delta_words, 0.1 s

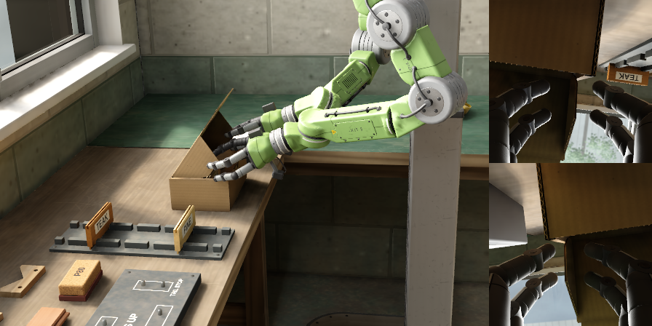R -55 631 1884, -91 37 20, -25 -11 -96, 30, tips 18 -23 146, 18 23 146, -18 23 147, -18 -23 146. L -93 630 1690, -91 38 17, -13 11 -99, 45, tips 18 31 147, 18 -30 146, -18 -30 146, -18 31 146. Base. Camera 745, -2 35 94, 100 5 0

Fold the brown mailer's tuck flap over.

R right 6 up 4 tipaway 1 ccw 1 tipright 2 open 1t500499500i500500500m500501500r500499500 L right 7 up 3 near 1 tipnear 2 cw 1 tipright 1 open 1t500500500i500500500m500500500r500500500 B500500500
